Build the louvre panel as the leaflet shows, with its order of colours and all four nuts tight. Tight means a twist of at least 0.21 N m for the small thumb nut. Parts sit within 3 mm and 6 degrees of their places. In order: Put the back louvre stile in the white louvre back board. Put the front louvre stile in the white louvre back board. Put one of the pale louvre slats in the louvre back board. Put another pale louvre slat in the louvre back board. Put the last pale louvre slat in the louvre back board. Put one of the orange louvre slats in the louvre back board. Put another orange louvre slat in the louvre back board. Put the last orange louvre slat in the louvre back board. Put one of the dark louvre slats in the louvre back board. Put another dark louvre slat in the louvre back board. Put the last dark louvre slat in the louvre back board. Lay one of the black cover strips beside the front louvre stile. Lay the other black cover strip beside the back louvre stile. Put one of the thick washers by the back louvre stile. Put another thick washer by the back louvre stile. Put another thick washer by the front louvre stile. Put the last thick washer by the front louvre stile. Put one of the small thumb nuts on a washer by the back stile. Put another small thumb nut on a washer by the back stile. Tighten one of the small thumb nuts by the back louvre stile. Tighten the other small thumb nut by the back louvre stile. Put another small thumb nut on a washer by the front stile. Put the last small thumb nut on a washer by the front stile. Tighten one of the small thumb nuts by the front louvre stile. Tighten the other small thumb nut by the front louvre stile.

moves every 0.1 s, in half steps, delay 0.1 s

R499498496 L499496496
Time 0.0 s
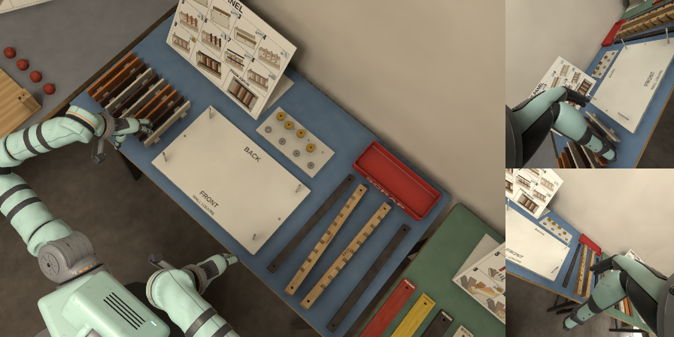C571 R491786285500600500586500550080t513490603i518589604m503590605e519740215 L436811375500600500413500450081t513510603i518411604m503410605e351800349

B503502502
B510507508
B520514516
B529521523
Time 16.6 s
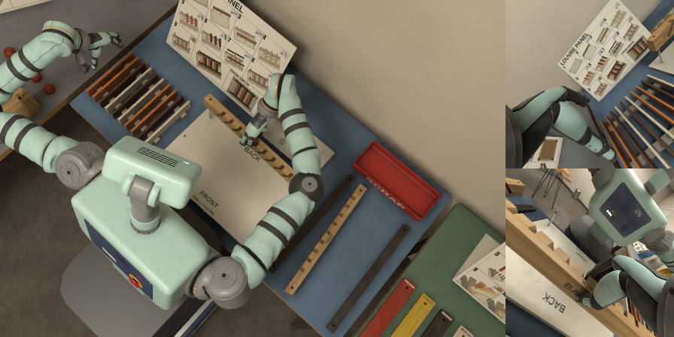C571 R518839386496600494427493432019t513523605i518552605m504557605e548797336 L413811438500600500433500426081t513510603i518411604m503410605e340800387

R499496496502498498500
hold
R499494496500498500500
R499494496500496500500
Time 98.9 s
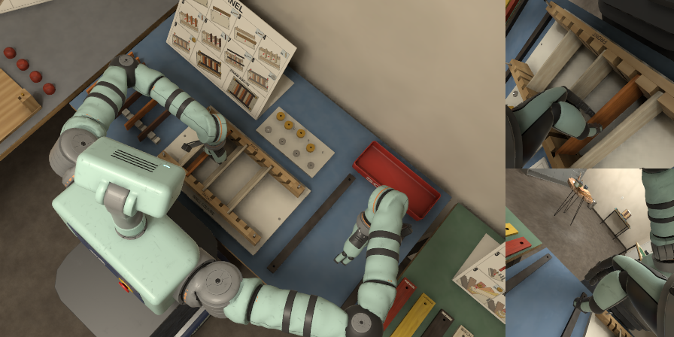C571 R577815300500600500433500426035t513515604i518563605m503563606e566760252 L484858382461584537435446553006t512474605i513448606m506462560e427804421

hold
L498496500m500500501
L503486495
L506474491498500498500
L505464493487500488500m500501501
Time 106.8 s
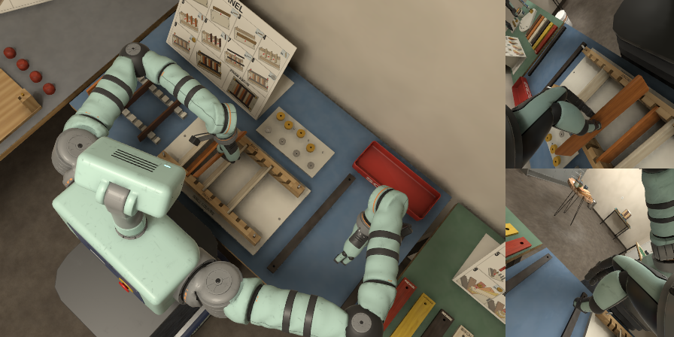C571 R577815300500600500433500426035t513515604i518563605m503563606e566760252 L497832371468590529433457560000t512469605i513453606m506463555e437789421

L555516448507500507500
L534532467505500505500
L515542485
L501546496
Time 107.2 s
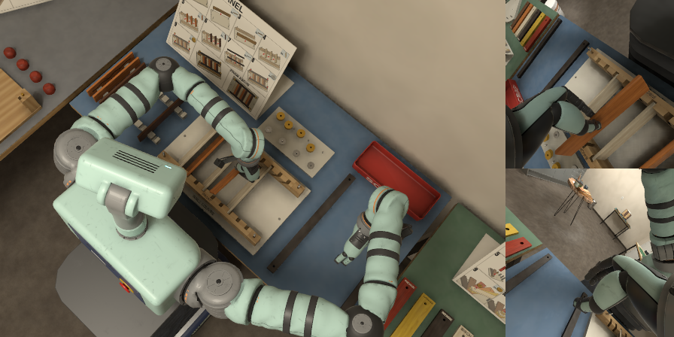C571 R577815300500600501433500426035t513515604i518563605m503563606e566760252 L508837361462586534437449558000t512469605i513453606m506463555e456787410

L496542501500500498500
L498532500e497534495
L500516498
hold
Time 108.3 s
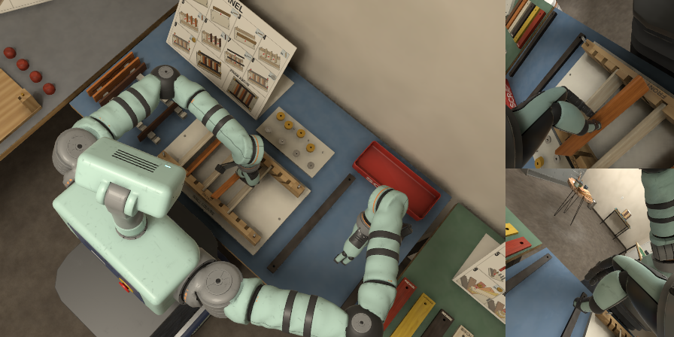C571 R577815300500600500433500426035t513515604i518563605m503563606e566760252 L508846361462586534436449558000t512469605i513453606m506463555e456795409

L496496501
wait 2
L498502500504496501500
L498504500508494500500
L496506501508494500500
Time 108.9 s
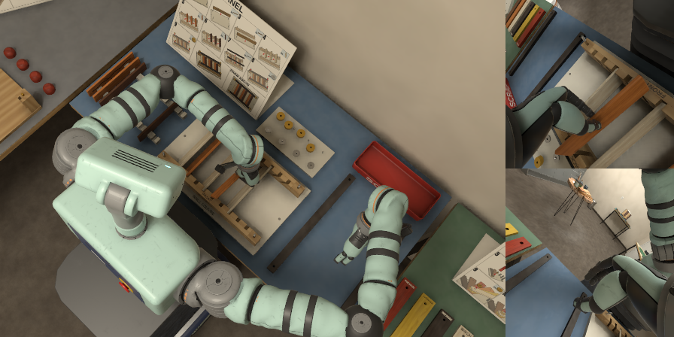C571 R577815300500600500433500426035t513515604i518563605m503563606e566760252 L508847361462586534436449557000t512469605i513453606m506463555e456795409

L496508499504496501500
L498508498502498502500t502491497i501508497m500499499
L496508501
L494508501
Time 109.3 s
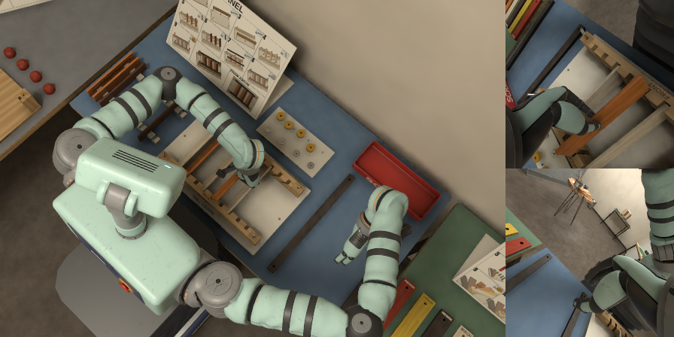C571 R577815300500600501433500426035t513515604i518563605m503563606e566760252 L508849361459584537435445552000t512469605i513453606m506463555e457795408

L493508504
L493508504
L493506504
L495502503
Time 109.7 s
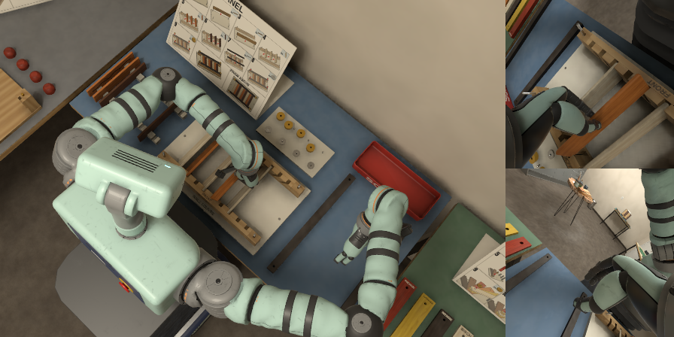C571 R577815300500600501433500426035t513515604i518563605m503563606e566760252 L507851362459584537435445552000t513469605i513453606m506462555e456796408

hold
hold
L493504504500500498500
L489512508497500496500
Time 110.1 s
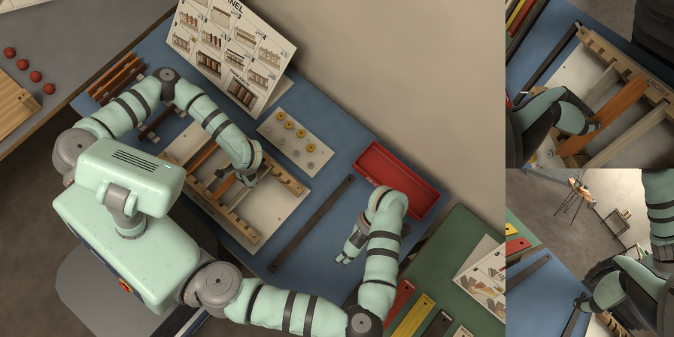C571 R577815300500600501433500426035t513515604i518563605m503563606e566760252 L506852362459583537435445552000t513469605i513453606m506462555e456797408

L486518511497500496500
L486520509497500496500
L487518509497500496500
L489514508t502493498i501505499
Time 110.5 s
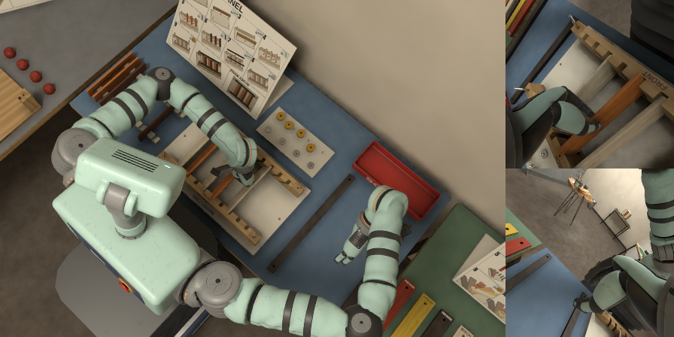C571 R577815300500600500433500426035t513515604i518563605m503563606e566760252 L504856364461585536433448553000t513469605i513454606m506462555e452800410

L493506504t500498500i500502500
L496500501t500501500i500499500
Lt500501500
Lt500502499i500498499
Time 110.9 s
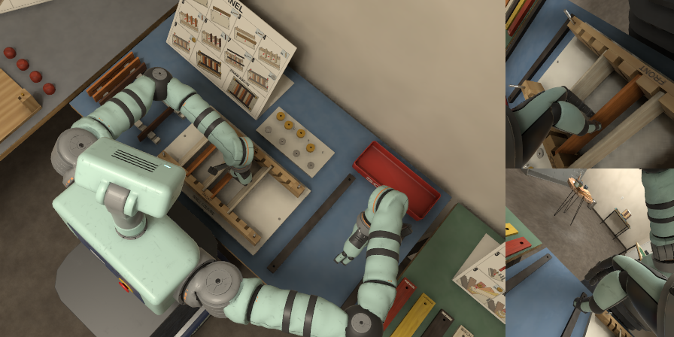C571 R577815300500600501433500426035t513515604i518563605m503563606e566760252 L503858365462586535433449553000t512471605i513453606m506462555e450802411

L496498501t500502500i499497500
Lt500504500i499495500m500500501
Lt500502500m500500502
Li500498500m500502504
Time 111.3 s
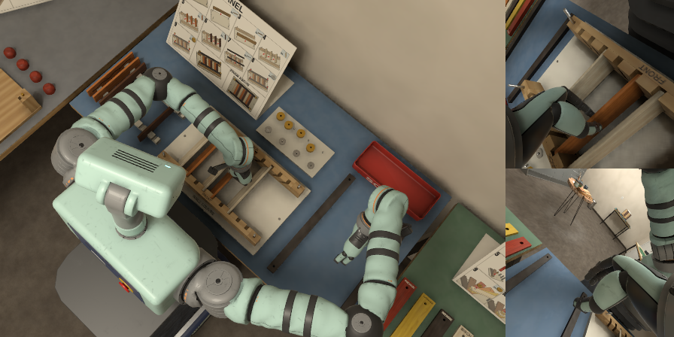C571 R577815300500600500433500426035t513515604i518563605m503563606e566760252 L503858365462586535433449553004t512473605i513450606m506462555e450802411

Lm500502504
Lm500500502
Lm500500502
hold
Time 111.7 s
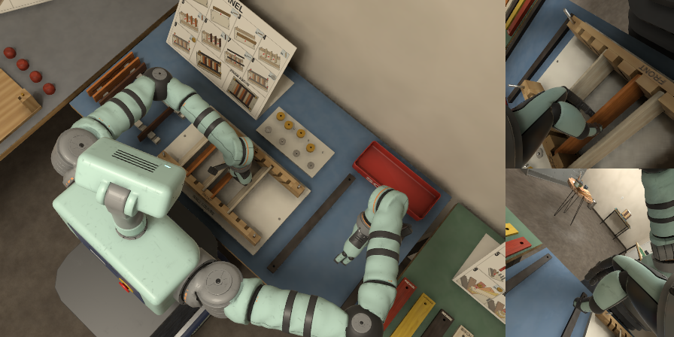C571 R577815300500600501433500426035t513515604i518563605m503563606e566760252 L503858365462586535433449553006t512474605i513448606m506464559e450802411

Lm499500502
Lm499500502
L498496498
L503486495500500498500m500500502
L506472491497500496500
L505462493487500486500
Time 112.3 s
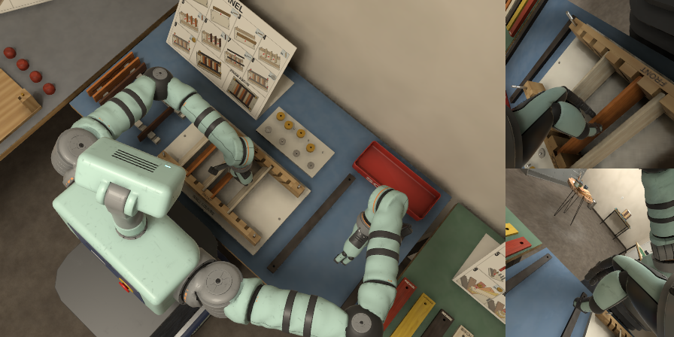C571 R577815300500600500433500426035t513515604i518563605m503563606e566760252 L504857365463586535432449554005t512474605i513448606m505464562e450802411

L500456498476500474500e448522525
L494454501464498462500
L487454509458498455500
L472462524466500462500
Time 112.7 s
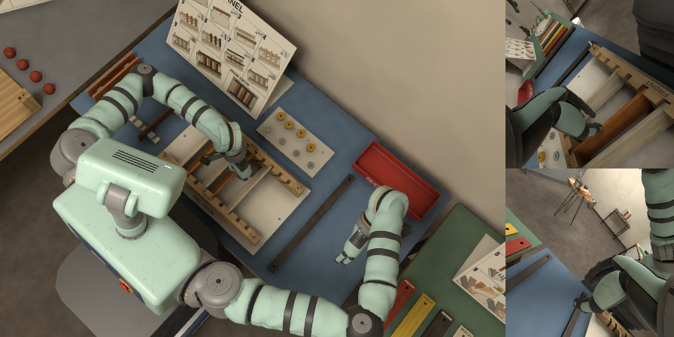C571 R577815300500600501433500426035t513515604i518563605m503563606e566760252 L505847363483598515424478561005t512474605i513448606m505464562e440805415

L459474537476500474500
L441486551487500486500
L427496562
L420500569e394486511
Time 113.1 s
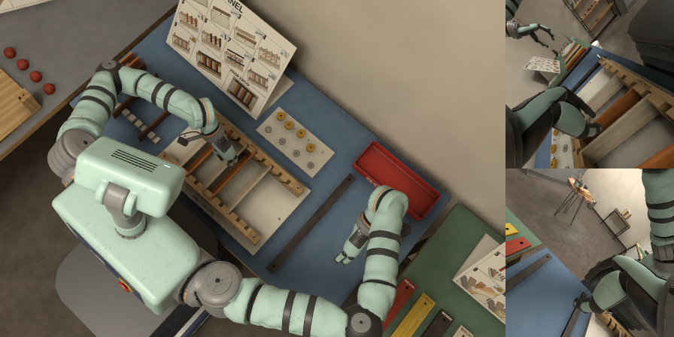C571 R577815300500600501433500426035t513515604i518563605m503563606e566760252 L495843372501600500422500563005t512474605i513448606m505464562e416811420

L418498570e396480503
L418498570
L420500569
L420500569
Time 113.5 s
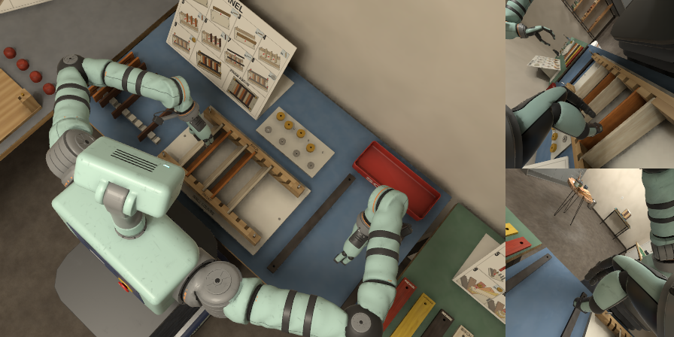C571 R576815300500600501433500426035t513515604i518563605m503563606e566760252 L477843388501600500422501563005t512474605i513448606m505464562e393806421

L420498569
L420500569
L420500569
L420498569
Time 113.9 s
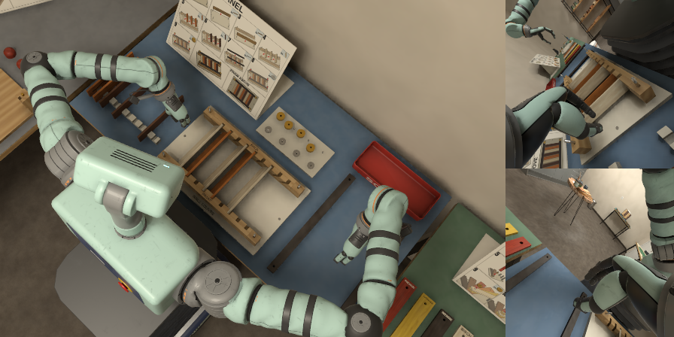C571 R576815300500600501433500426035t513515604i518563605m503563606e566760252 L462843401501600500422501563005t512474605i513448606m505464562e373796417

L420498569
L420500569
L420500569
L420498569
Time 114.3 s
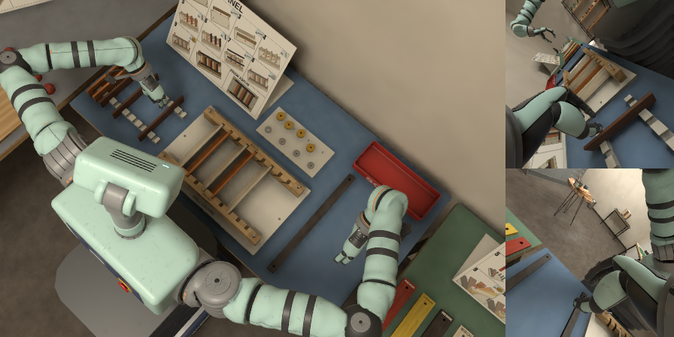C571 R576815300500600500433500426035t513515604i518563605m503563606e566760252 L443843418501600500422501563005t512474605i513448606m505464562e361785411

L418498570500502502500
L418498568
L417498566500504502500
L417500566500506502500
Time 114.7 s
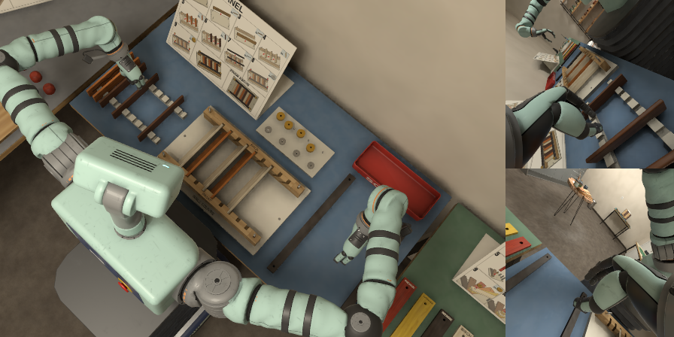C571 R576815300500600500433500426035t513515604i518563605m503563606e566760252 L425843434501600500423501564005t512474605i513448606m505464562e356778407

L421504563500506500500
L434522554497504496500
L449542541495504495500
L469546521495502495500e509562504
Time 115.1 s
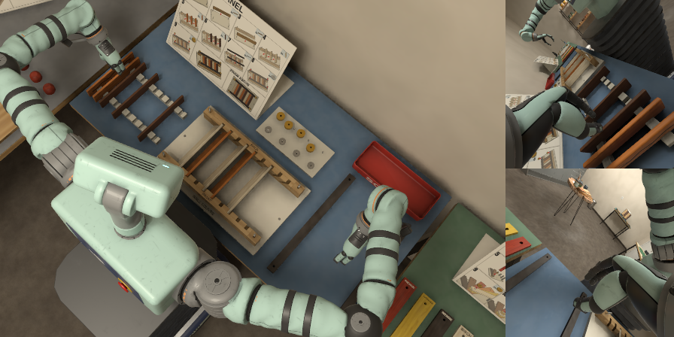C571 R576815300500600500433500426035t513515604i518563605m503563606e566760252 L410847447503600498425504566005t512474605i513448606m505464562e356782407

L487538507495500497500e509554502
L496520499498500498500e507532503
L499504496e502512500
hold
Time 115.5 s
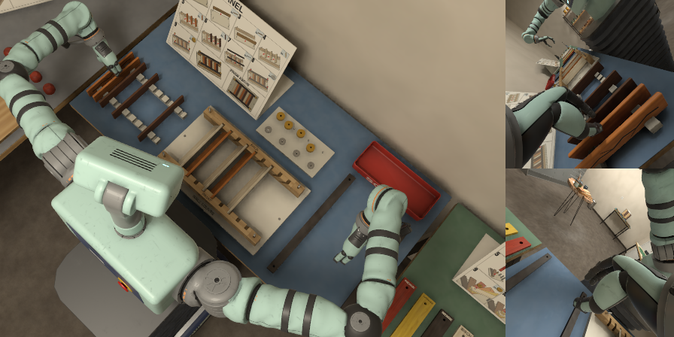C571 R576815300500600500433500426035t513515604i518563605m503563606e566761252 L407854449506600494426509567005t512474605i513448606m505464562e357792408

hold
hold
hold
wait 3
L501506496
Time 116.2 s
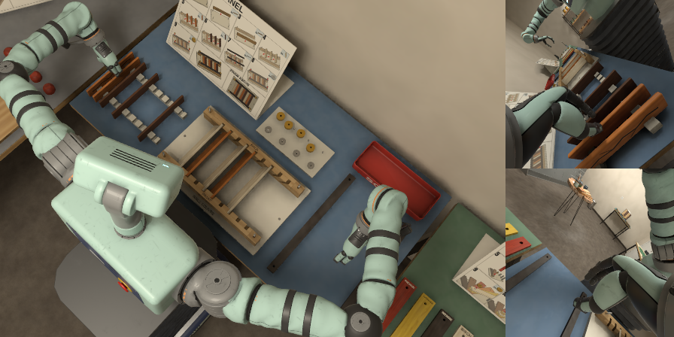C571 R576815300500600500433500426035t513515604i518563605m503563606e566760252 L407854449506600495426508567005t512474605i513448606m505464562e357792407

L503514495
L502520498
L502522498
L499518496
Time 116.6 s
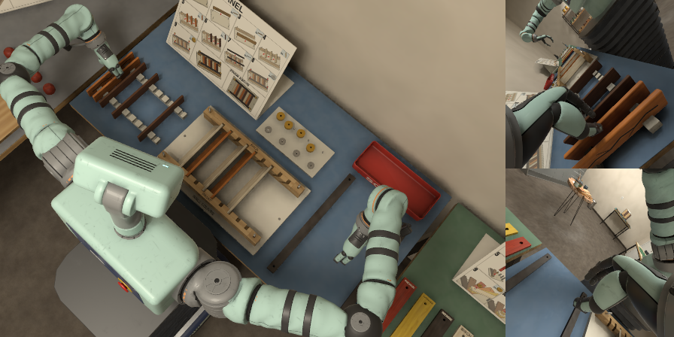C571 R576815300500600500433500426035t513515604i518563605m503563606e566760252 L408857448506600495426508567005t512474605i513448606m505464562e358795407

L499514496
L500508498
hold
hold
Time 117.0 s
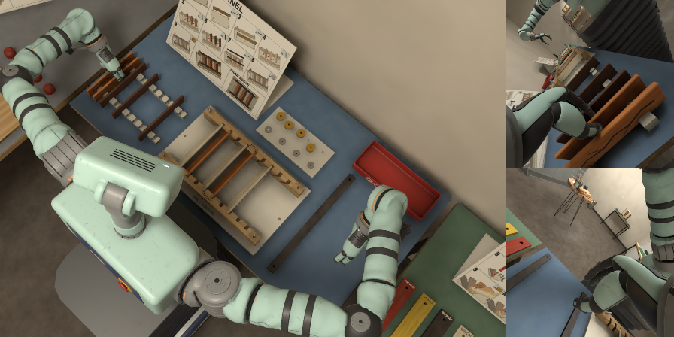C571 R576815300500600500433500426035t513515604i518563605m503563606e566760252 L408861448506600495426508567005t512474605i513448606m505464562e358798407

Lt500496500i500504500
Lt500494500i500506500
Lt500494500i500506500
Lt500494499i501507499
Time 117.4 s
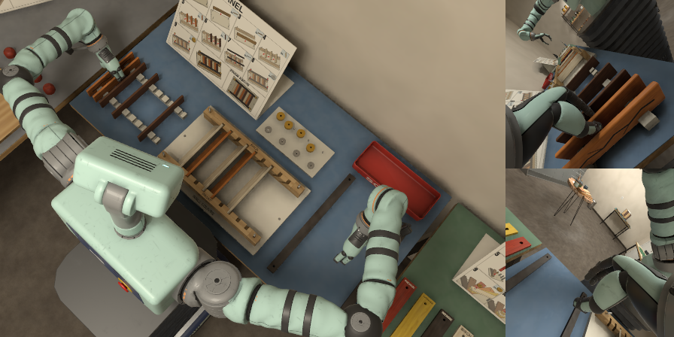C571 R576815300500600500433500426035t513515604i518563605m503563606e566760252 L408861448506600495426508567000t512471605i513451606m505464562e358798407

Lt501496499i501505499
Lt501493497i501508497m500500498
Lm500500497
Lt501491497i502509497
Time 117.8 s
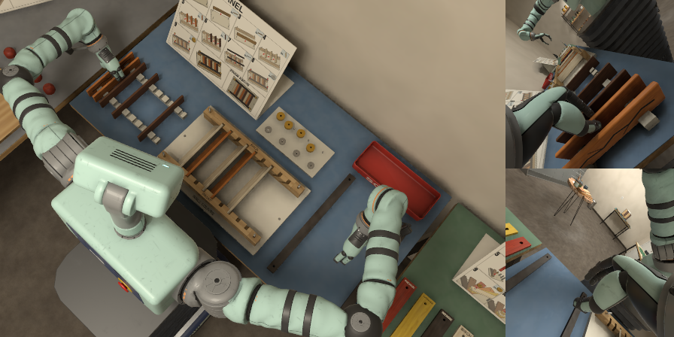C571 R576815300500600500433500426035t513515604i518563605m503563606e566760252 L408861448506600495426508567000t513470605i513453606m505464562e358798407

Li501508498m500500497
hold
hold
L500480498m500500497
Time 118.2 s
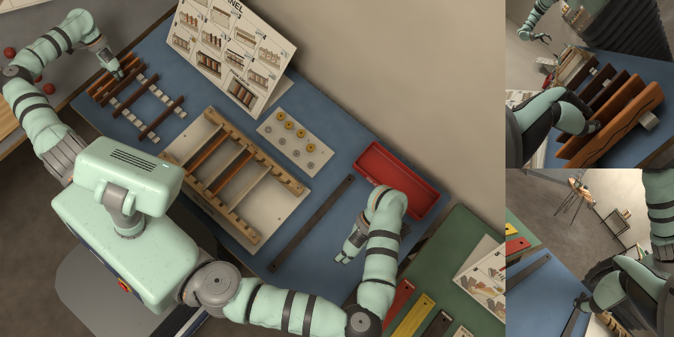C571 R576815300500600500433500426035t513515604i518563605m503563606e566760252 L408861448506600495426508567000t513469605i513453606m505464558e358798407

L500458498
L500430498
L499408496e487458497
L502402491e486470493
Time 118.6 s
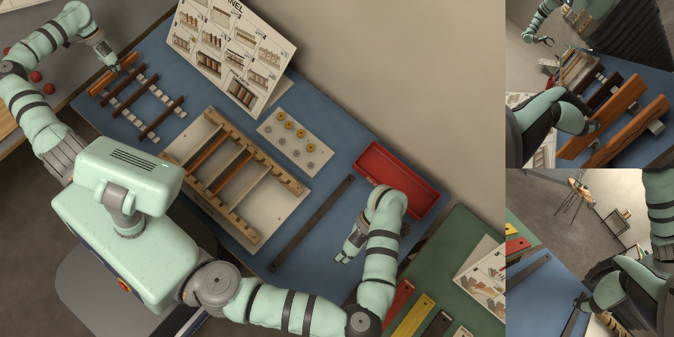C571 R576815300500600500433500426035t513515604i518563605m503563606e566760252 L408850448506600495426508567000t513469605i513453606m505464556e357792407

L513406485500500502500e490492492
L536432466503500504500e493504493
L556464446505500505500e493500493
L570484433506500507500e500502500
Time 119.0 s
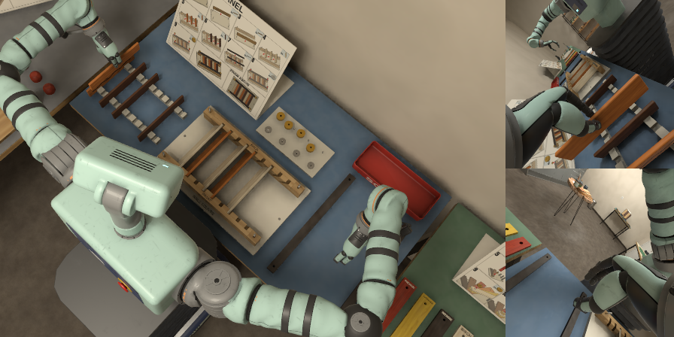C571 R576815300500600500433500426035t513515604i518563605m503563606e566760252 L414833443504600497426504567000t513469605i513453606m505464556e354787405

L577492429506500509500e507500507
L579496427507500507500
L579498425507500507500
L581498424507500507500
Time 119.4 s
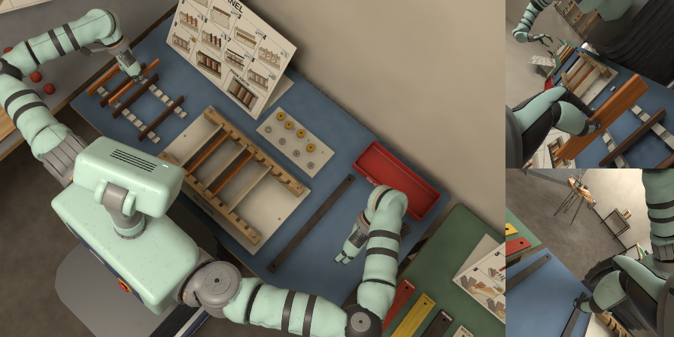C571 R576815300500600500433500426035t513515604i518563605m503563606e566760253 L431832428496600503426495567000t513469605i513453606m505464556e355787406

L581496426507500505500
L581496426507500505500
L581496426507500507500
L581496426507500507500
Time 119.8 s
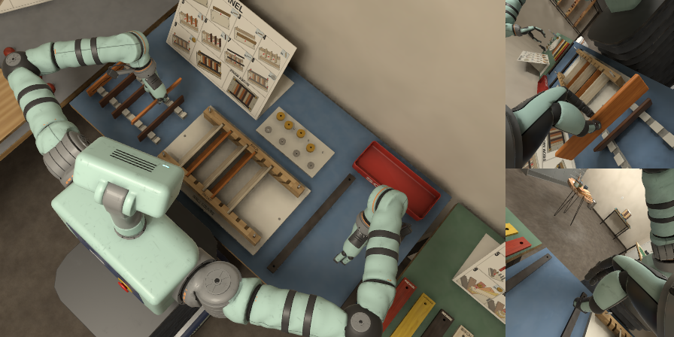C571 R576815300500600500433500426035t513515604i518563605m503563606e566760252 L446832414491599509427487567000t513469605i513453606m505464556e364790413

L581496426507500507500e598540539
L581496426507500507500
L581496426507500505500
L581496424507500505500
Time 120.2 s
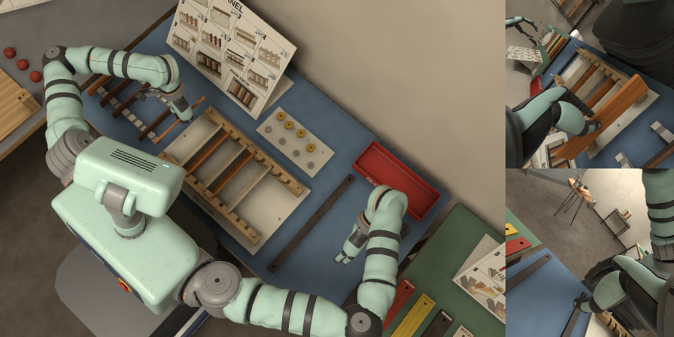C571 R576815300500600500433500426035t513515604i518563605m503563606e566760252 L466832397483597515428477566000t513469605i513453606m505464556e386797422

L579498425507500507500
L579498427507500507500
L579496427507500507500t501493498i502509497m500499499
L579496427507500507500
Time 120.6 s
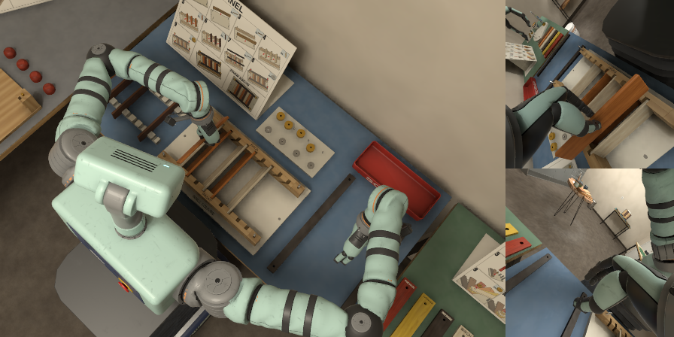C571 R577815300500600500433500426035t513515604i518563605m503563606e566760252 L484832382477595521430469564000t513469605i513453606m505464556e414797425

L579498425507500507500
L579498427507500507500
L579496427507500507500e613488444
L577496427507500505500e607490433
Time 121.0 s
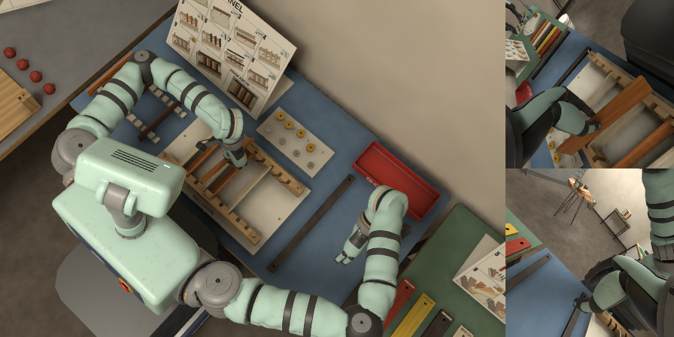C571 R577815300500600500433500426035t513515604i518563605m503563606e566760252 L502832366470592526432460562000t513470605i514454606m505463555e442793418

L577498427507500505500e597486425
L577498427507502507500e591482416
L573500430507502507500e580486412
L556514446507500503500
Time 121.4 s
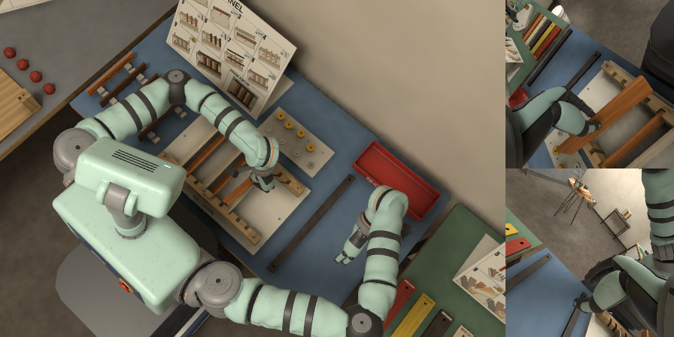C571 R577815300500600500433500426035t513515604i518563605m503563606e566760252 L519832350464588532435452559000t513470605i514454606m505463555e464789402

L538530464504500499500
L517542482502500500500
L503546495
L498542498
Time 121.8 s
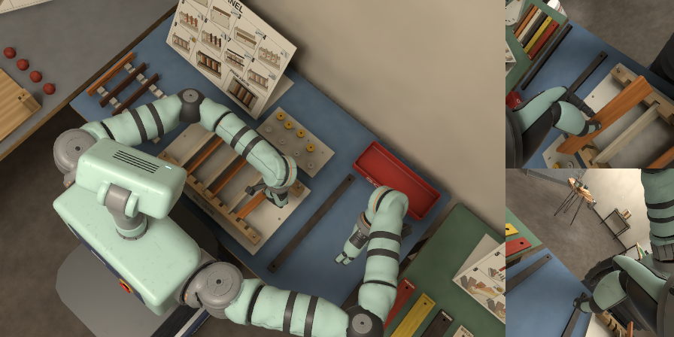C571 R577815300500600500433500426035t513515604i518563605m503563606e566760252 L527840344461586534436449558000t513470605i514454606m505463555e473791390

L496532499
L498516498
L498504498
hold
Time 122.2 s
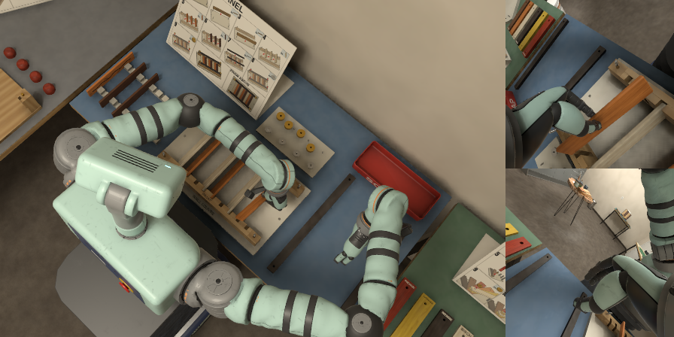C571 R577815300500600501433500426035t513515604i518563605m503563606e566760252 L527846344462586534436449558000t513470605i514454606m505463555e473796389

L496496501500500498500
hold
hold
hold
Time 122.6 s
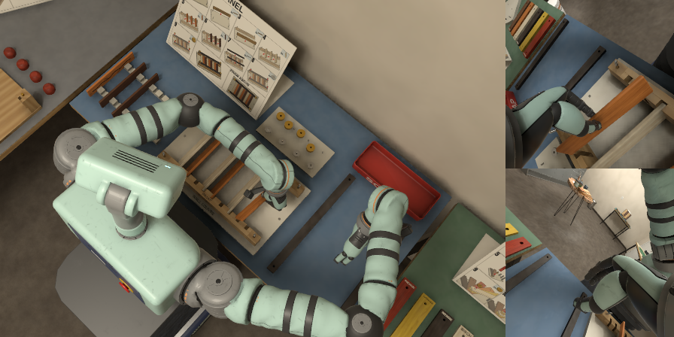C571 R577815300500600501433500426035t513515604i518563605m503563606e566760252 L527846344463586534436450558000t513470605i514454606m505463555e472796389

hold
hold
Lt502492498
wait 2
L496500501501496496500
L494504501503492493500
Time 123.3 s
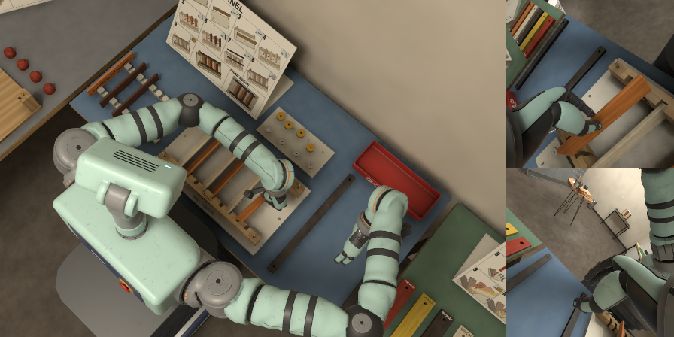C571 R577815300500600500433500426035t513515604i518563605m503563606e566760252 L527846344463587534435450557000t513470605i514454606m505463555e472796389

L494506501504492491500
L496506503504492491500
L496508501501494496500
L496510501
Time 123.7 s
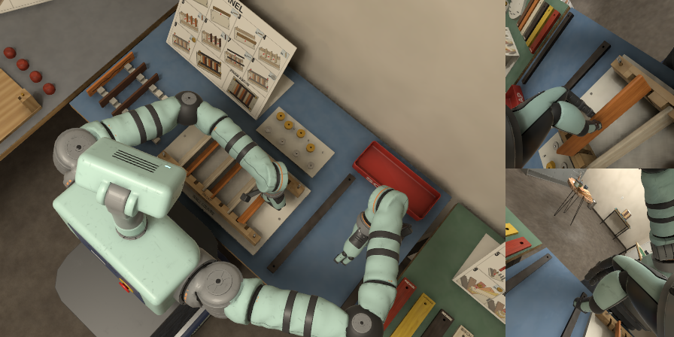C571 R577815300500600501433500426035t513515604i518563605m503563606e566760252 L527848344466588534429452552000t513470605i514454606m505463555e471797391

L494510501
L493508504
L493506504
L493506504
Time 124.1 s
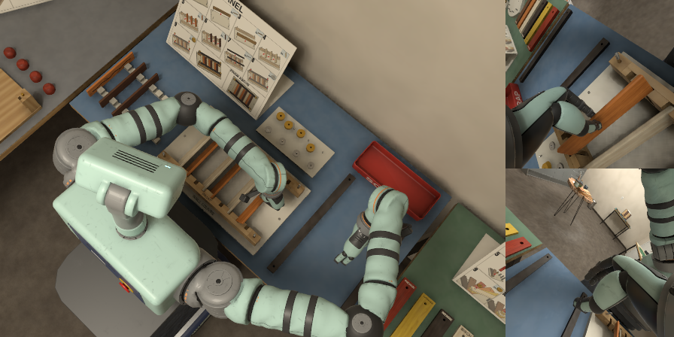C571 R577815300500600501433500426035t513515604i518563605m503563606e566760252 L526851345466588533429452552000t513470605i514454606m505463555e470799391

hold
L496500501
hold
hold
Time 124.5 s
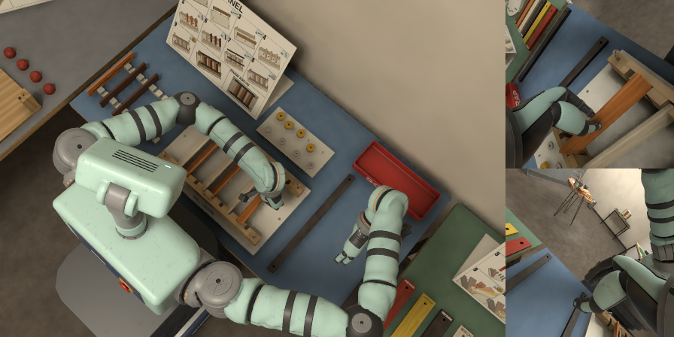C571 R577815300500600500433500426035t513515604i518563605m503563606e566760252 L525852345466588533429452552000t513470605i514454606m505463555e470799392

L496490499
L496484501
L498480500
L498480500
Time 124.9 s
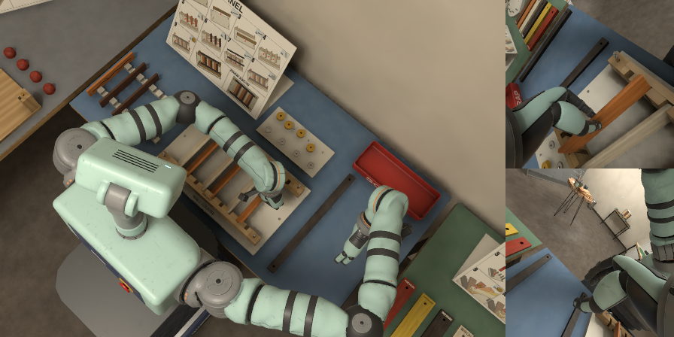C571 R577815300500600500433500426035t513515604i518563605m503563606e566760252 L525851345466588533429452552000t513470605i514454606m505463555e470799392

hold
hold
hold
L498496498506500499500
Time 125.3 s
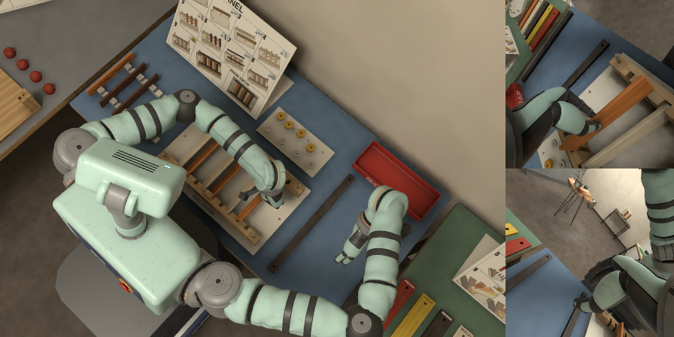C571 R577815300500600500433500426035t513515604i518563605m503563606e566760252 L525848345466588533429453552000t513470605i514454606m505463555e470797392

L501496496510500500500
L502494491515500501500
L502494491516500501500
L501498494512500500500
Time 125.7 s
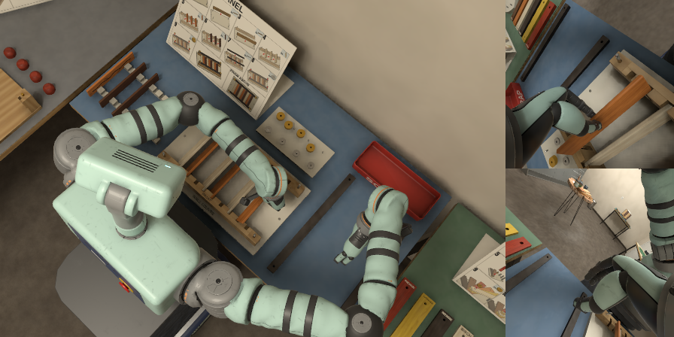C571 R577815300500600500433500426035t513515604i518563605m503563606e566760252 L526848344465584541429448547000t513470605i514454606m505463555e472795390

L499504496
L498506500
L496506501
L494508501
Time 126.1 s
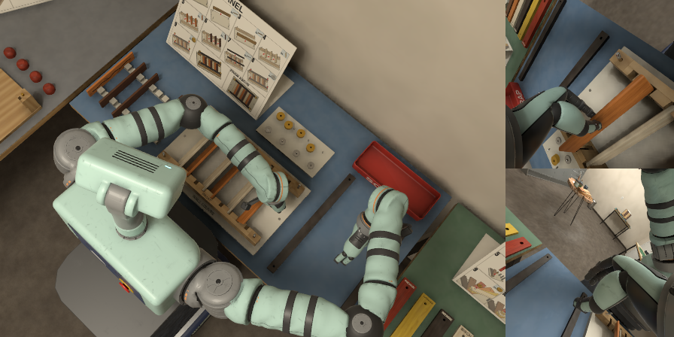C571 R577815300500600500433500426035t513515604i518563605m503563606e566760252 L527849344465583544429446545000t513470605i514454606m505463555e474794387

L493506504
L493504504
L493504504
L495502503
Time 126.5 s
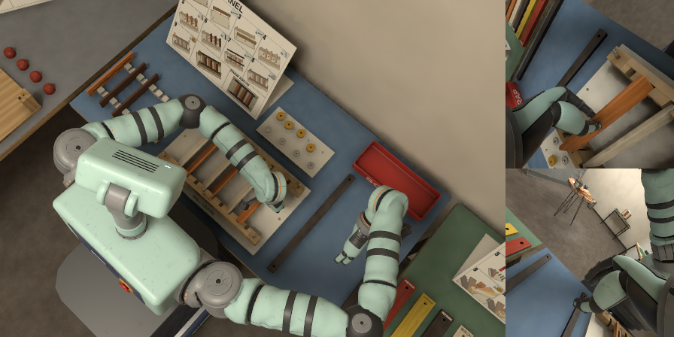C571 R577815300500600501433500426035t513515604i518563605m503563606e566760252 L526851345465583544429446546000t513470605i514454606m505463555e473795388

hold
hold
L493504504
L489512506500500498500t503491497i500507497
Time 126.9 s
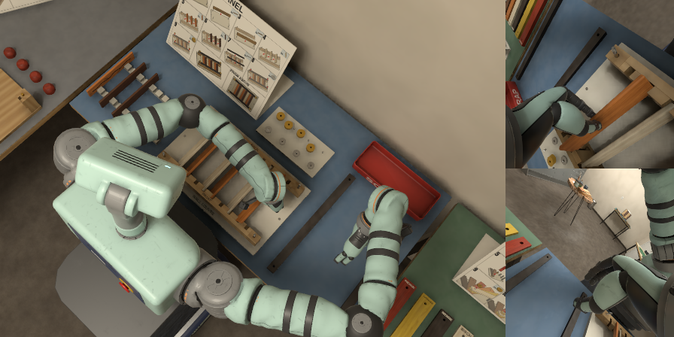C571 R577815300500600501433500426035t513515604i518563605m503563606e566760252 L525852345465583544429446546000t513470605i514454606m505463555e473796388

L486516509497500496500e486524511
L484518511
L486518511498500498500
L489514508498500498500t502493498i501505498
